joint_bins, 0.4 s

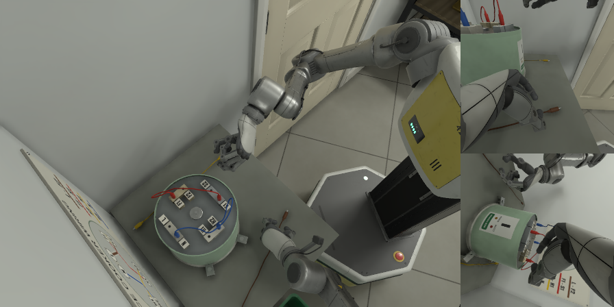R joints 25 37 -29 128 33 -54 -54, 653 -126 958, 89 3 -46, -3 100 1, 13, tips 16 30 122, 18 72 124, 7 47 80, -11 43 71. L joints 66 57 -108 112 18 -2 94, 492 59 770, -38 -44 -81, -76 65 0, 12, tips 16 -31 122, 18 -71 124, 7 -47 80, -11 -43 71. Torso joints 680. Base. Camera 682 291 1820, -7 -44 -90, -98 21 -2

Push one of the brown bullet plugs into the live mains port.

128 128 128 128 128 128 128 32 128 128 128 128 128 128 128 128 128 128 128 128 124 128 131 127 127 128 127 30 128 128 128 128 128 128 128 128 128 128 128 128 128 128 128 128
